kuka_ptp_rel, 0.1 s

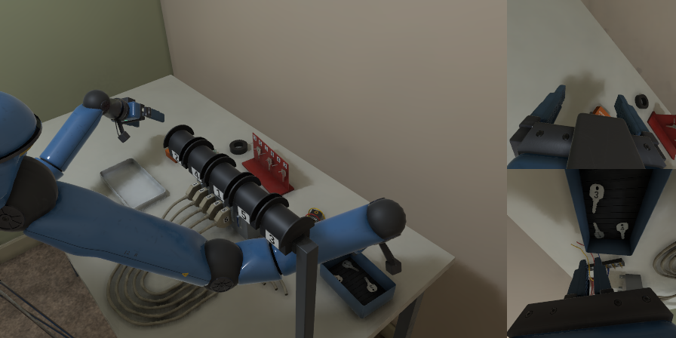R joints 53 44 62 34 -104 -111, 531 -617 102, 43 34 -84, -86 44 -26, 14. L joints -6 27 89 0 -68 25, 741 146 120, 74 -8 -67, 18 -93 31, 94. Torso joints 586. Camera -180 -774 887, 68 39 -62, 46 -88 -5

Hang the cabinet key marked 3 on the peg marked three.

R: PTP_REL {A1 0.58, A2 1.61, A3 -3.38, A4 -3.13, A5 0.65, A6 2.70}
